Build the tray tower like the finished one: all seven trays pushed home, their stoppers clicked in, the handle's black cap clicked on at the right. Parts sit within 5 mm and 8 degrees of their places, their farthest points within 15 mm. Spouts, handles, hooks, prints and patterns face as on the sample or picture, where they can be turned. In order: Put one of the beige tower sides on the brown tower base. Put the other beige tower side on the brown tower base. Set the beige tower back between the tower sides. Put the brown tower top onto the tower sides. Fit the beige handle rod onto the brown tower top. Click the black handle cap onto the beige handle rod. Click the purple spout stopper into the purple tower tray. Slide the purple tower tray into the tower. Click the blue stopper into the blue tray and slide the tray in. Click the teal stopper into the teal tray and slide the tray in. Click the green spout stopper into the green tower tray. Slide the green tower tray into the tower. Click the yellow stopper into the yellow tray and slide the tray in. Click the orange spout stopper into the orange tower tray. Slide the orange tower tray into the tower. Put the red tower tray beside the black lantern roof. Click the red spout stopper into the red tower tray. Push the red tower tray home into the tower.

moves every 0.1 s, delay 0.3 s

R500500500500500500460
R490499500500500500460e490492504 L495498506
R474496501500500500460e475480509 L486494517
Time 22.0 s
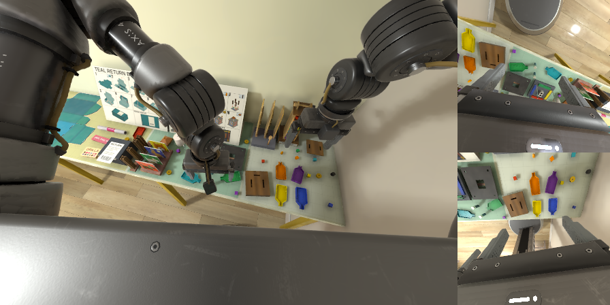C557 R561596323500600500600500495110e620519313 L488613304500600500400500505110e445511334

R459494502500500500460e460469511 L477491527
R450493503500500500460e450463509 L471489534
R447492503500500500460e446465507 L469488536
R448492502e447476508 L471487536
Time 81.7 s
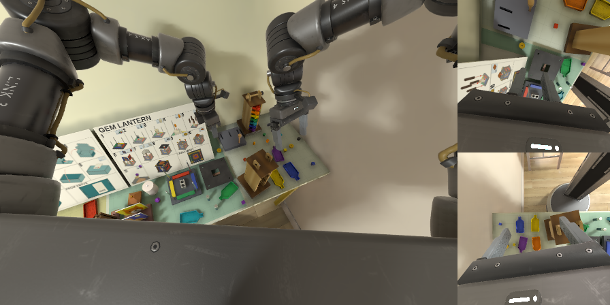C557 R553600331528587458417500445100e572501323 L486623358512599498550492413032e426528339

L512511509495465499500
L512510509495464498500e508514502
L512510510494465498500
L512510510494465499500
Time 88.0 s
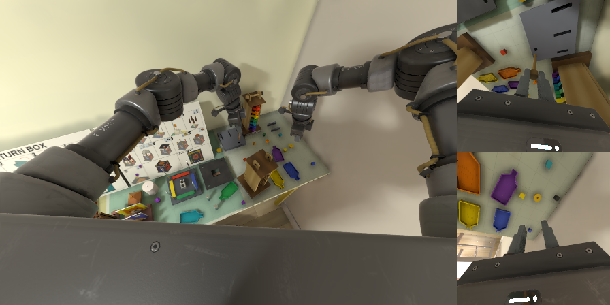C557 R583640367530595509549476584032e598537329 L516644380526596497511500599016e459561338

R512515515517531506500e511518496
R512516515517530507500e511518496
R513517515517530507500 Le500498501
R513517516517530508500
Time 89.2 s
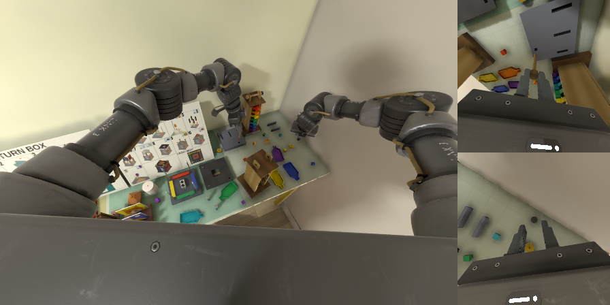C557 R601664389530588538586493449032e611568322 L516644380526596497511500599016e458561338

hold
hold
hold
R499500500
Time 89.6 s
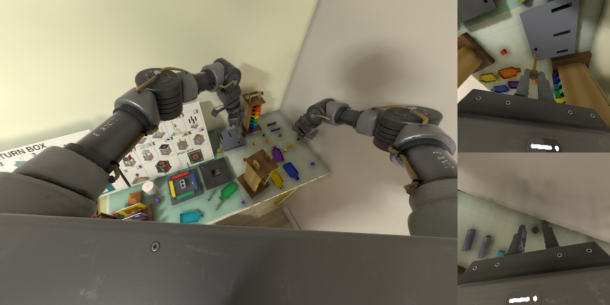C557 R603667392530586540580500440032e612573320 L515644380526596497511500599016e459561338

R498500500
R498500500
hold
hold
R500510499
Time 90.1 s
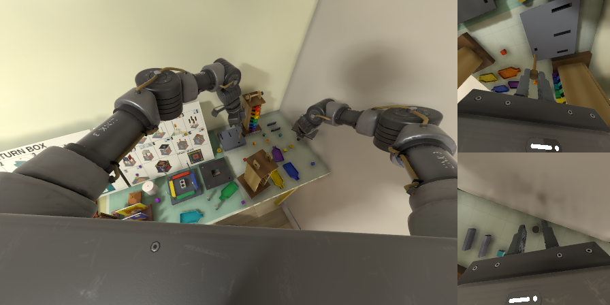C557 R603667392530586541580500441032e612573320 L516644380526596497511500599016e459561338

R500520498e496518497
R500521498e496518496
R501514500e496512498
R501506500
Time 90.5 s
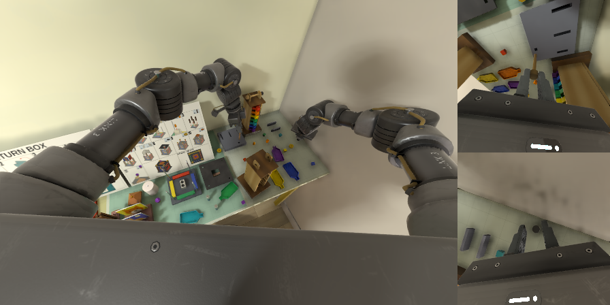C557 R603670391530586541580500441032e612574320 L516644381526596497511500599016e459561338

hold
R499499500
hold
R500500500500500500468
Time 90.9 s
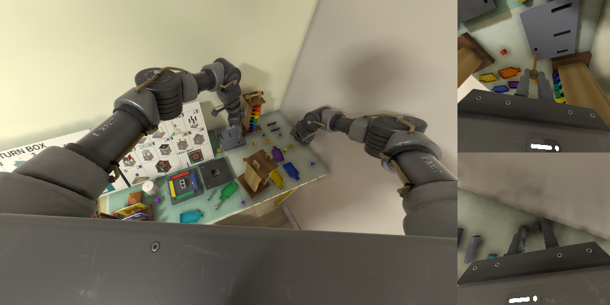C557 R603675391530586541580500441032e610579319 L516644380526596497511500599016e459561338

hold
hold
hold
hold
hold
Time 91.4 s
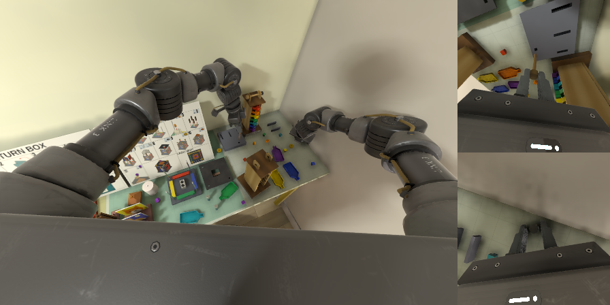C557 R603675391530586541580500441020e610579319 L516644380526596497511500599016e459561338

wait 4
R501499500
hold
hold
hold
R498489500 L500482500
R494479500 L500463500
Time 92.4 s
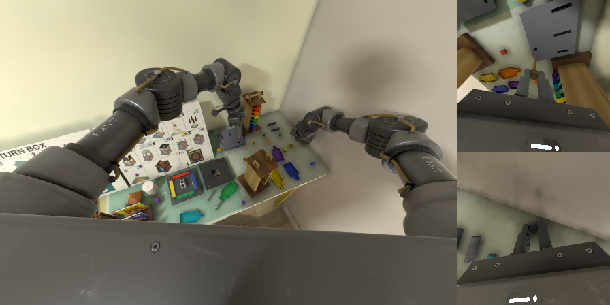C557 R603674391530586541580500441017e610579319 L516644380526596497511500599016e459561338

R480477501 L499449499
R464480501e486500508 L500445498e493460503
R454483502e478509508 L500450499e495457500
R452485502e474512508 L499460500e498463498
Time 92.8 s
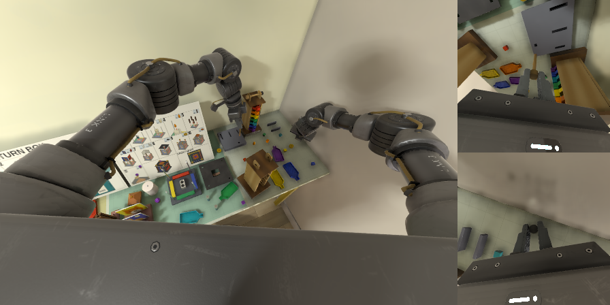C557 R601669391530586541580500441017e611577318 L516634380526596497511500599016e457556339

R452486503e470510510 L500477500e500478498
R453486503 L500492500
R459488502
R466490502
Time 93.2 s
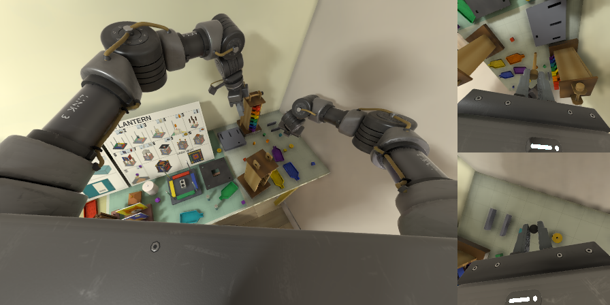C557 R582662392530586541580500441017e604579322 L516614381526597497511500599016e454540340

R481494501
R494497500
hold
hold
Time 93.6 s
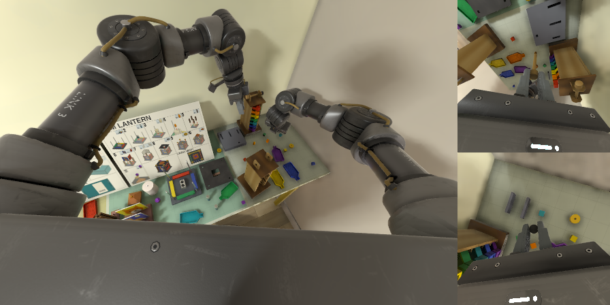C557 R566657393530586541581500441017e592579326 L516614380526596497511500599016e454538339

hold
R499500500
R499500500
R499500500
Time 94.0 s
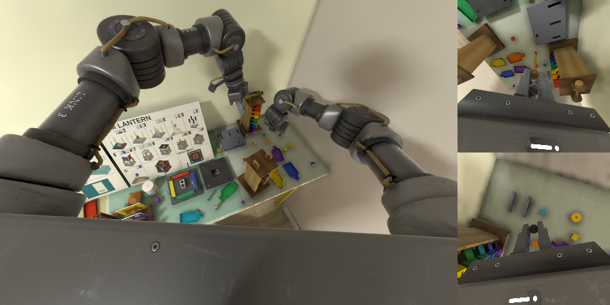C557 R566657393530586541580500441017e590579327 L515614380526597497511500599016e454538339

hold
hold
L499500500 B496500504
B486500516
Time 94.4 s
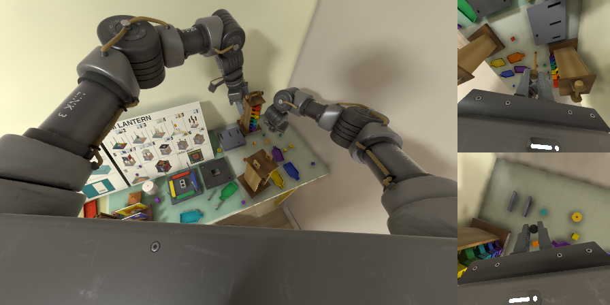C557 R565657393530586541580500441017e590579327 L516614380526596497512500599016e454538339

B472499532
R497497497 L497496495 B458498548
R495495495 L495495493 B449497557
B444497562
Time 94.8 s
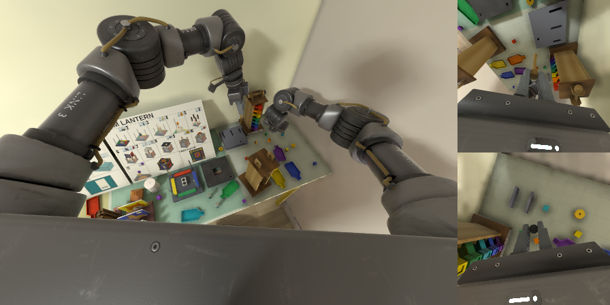C557 R565658392529587540580500441017e591579325 L515615380526597496512501599016e455538339

L498497494 B442497562
B446497558
B456498548
L503504505 B469499533
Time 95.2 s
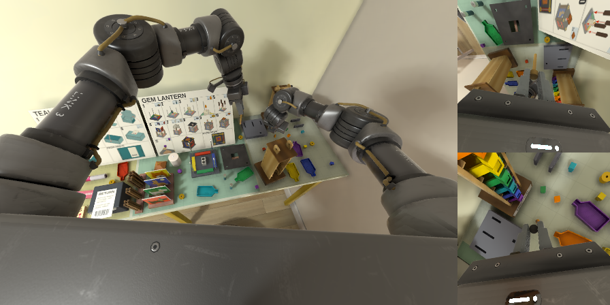C557 R565657393530586541580500441017e594579327 L515613380526596497512500599016e457537344

R502504504 B484500517
R502502502 L503502503
R503501501
L502501501500500501500
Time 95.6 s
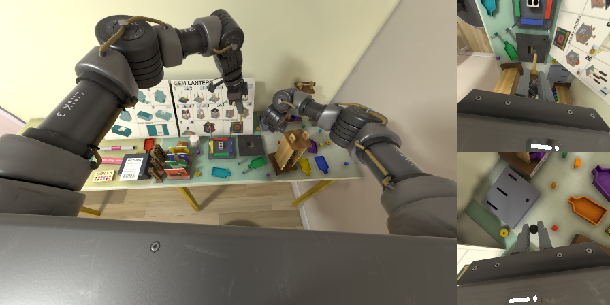C557 R565657394530586541580500441017e591579328 L515613381526596497511499599016e454538341

L500500500
hold
hold
hold
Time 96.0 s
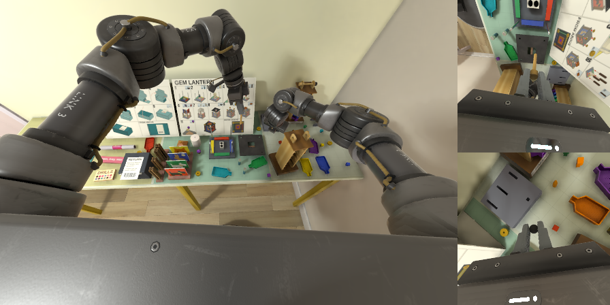C557 R565657393530587540580500441017e590579326 L515614380525597497511500599016e454538339

hold
R500485500496490498500
R500468500491480496500
R500458500488473496500
